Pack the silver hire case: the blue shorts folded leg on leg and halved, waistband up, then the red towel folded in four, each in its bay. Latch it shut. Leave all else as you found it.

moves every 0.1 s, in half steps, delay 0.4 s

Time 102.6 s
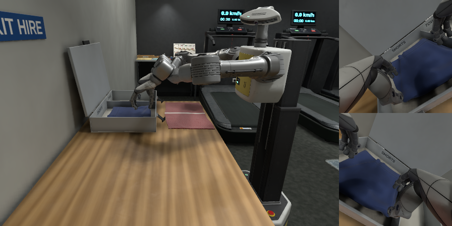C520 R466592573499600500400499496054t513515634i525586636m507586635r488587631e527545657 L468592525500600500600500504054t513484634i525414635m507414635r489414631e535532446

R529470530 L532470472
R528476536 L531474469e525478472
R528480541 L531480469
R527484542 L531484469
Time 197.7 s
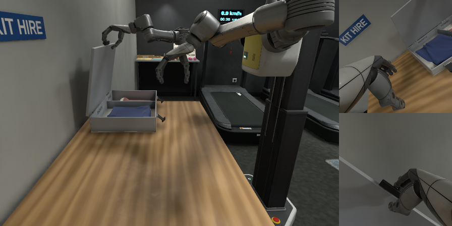C520 R418518568446584497416446496031t515527634i525574636m507575635r489575631e524507637 L506545464500600500600500505081t511497634i525400635m506400635r489400632e586485394

R551518503
R550520505502500501500
R551520503501500503500
R550522505
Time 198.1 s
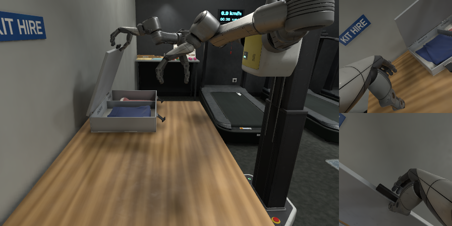C520 R430520569445584497416445496032t515526634i525574636m507575635r489575631e527510643 L506545465500600500600500505081t511497634i525400635m506400635r489400632e586485394

R548524504499500502500
R546528503500500504500t500502500e515522515
R546530503500500504500
R544532504501500503500
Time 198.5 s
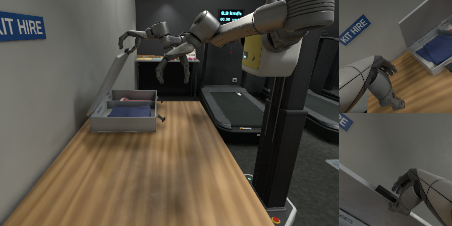C520 R441525569444582497418443496032t514526634i525574636m507575635r489575631e531514649 L506545464500600500600500505081t511497634i525400635m506400635r489400632e586485394

R544532504501500503500
R542534503500500504500
R542536503500500504500t501503500
R540536502500500504500e517530510
